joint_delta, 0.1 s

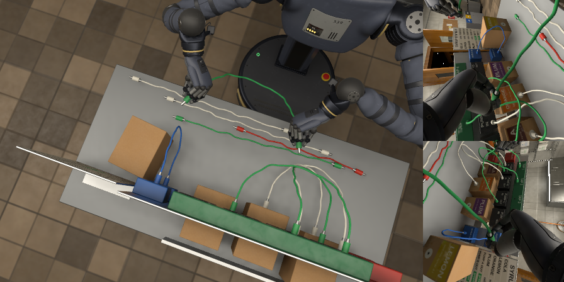R joints 34 52 9 131 69 -94 -43, 479 -322 339, 65 -31 -70, 42 91 -1, 4, tips 16 33 124, 17 60 126, 7 45 63, -10 43 56, -22 42 51. L joints 75 35 -66 133 42 -82 1, 485 45 275, 68 21 -71, -28 96 1, 4, tips 16 -34 124, 16 -61 125, 7 -45 62, -10 -43 56, -22 -42 51. Torso joints 607. Base. Camera 733 -136 1345, -15 -7 -99, -34 94 -2

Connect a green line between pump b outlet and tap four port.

R641468395445546485485496t504528488i504472486m500499500r500500500l500500500 L515524524475565548437496t503472488i505526488m500500500r500501500l501501501 B500500500
